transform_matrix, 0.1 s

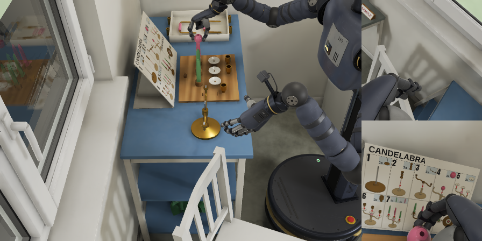R 545 -396 270, 18 28 -94, 85 -53 1, 31, tips 15 23 124, 24 69 125, 7 69 125, -10 42 56, -22 42 51. L 551 218 394, 25 -80 -55, -75 -52 42, 96, tips 15 12 123, 21 -106 124, 4 -106 125, -13 -107 122, -28 -104 102. Base. Camera 843 1123 1332, -9 -69 -72, -98 18 -6
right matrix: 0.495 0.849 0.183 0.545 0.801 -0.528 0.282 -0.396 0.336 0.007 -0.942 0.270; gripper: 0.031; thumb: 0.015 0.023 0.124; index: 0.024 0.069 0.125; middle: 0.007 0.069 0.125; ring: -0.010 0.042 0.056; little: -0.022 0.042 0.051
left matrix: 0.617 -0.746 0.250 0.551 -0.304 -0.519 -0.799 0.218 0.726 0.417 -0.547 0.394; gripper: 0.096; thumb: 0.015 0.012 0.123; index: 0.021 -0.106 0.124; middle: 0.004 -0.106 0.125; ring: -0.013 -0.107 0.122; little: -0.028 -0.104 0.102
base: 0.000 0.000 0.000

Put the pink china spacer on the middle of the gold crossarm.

right matrix: 0.467 0.867 0.172 0.552 0.818 -0.498 0.289 -0.342 0.336 0.006 -0.942 0.276; gripper: 0.016; thumb: 0.016 0.035 0.122; index: 0.023 0.064 0.124; middle: 0.006 0.063 0.123; ring: -0.011 0.043 0.056; little: -0.021 0.042 0.051
left matrix: 0.617 -0.746 0.250 0.551 -0.303 -0.518 -0.800 0.218 0.726 0.417 -0.546 0.394
